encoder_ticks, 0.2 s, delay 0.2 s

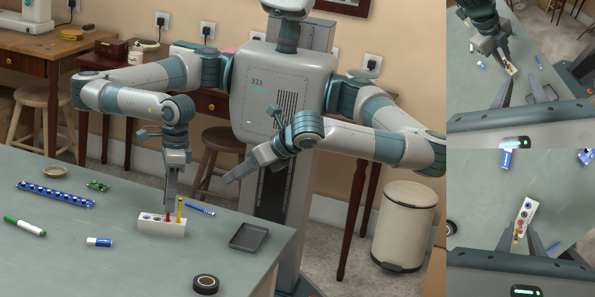R joints 87 32 -80 106 89 -98 135, 578 -131 87, 0 0 -100, -88 -48 0, 32. L joints 91 37 -80 97 -53 72 -53, 567 33 205, -24 -67 -71, -94 34 0, 40. Torso joints 562. Camera 2142 476 931, -89 -27 -37, -33 94 11
3033,2416,1134,3259,3062,930,3584,32,3078,2473,1143,3151,1441,2863,1448,40,562

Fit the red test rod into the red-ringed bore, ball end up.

3105,2420,1155,3250,3136,890,3584,32,3081,2473,1144,3151,1443,2865,1450,40,560
